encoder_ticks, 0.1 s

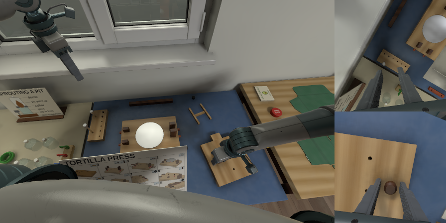R joints 76 41 -126 136 -133 69 79, 333 -201 40, 0 0 -100, -46 89 0, 44. L joints 102 74 -93 118 97 -96 10, 484 432 347, 0 0 -100, -57 -82 0, 36. Torso joints 766. Base. Head 9 57. Camera 124 13 737, 53 9 -84, 16 -99 0
2912,2518,612,3598,537,2835,2952,44,3206,2887,989,3390,3147,958,2160,36,766,0,0,2048,2155,2697

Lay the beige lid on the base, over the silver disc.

2907,2518,611,3592,532,2832,2951,44,3206,2887,989,3390,3147,958,2159,36,766,0,0,2048,2155,2697
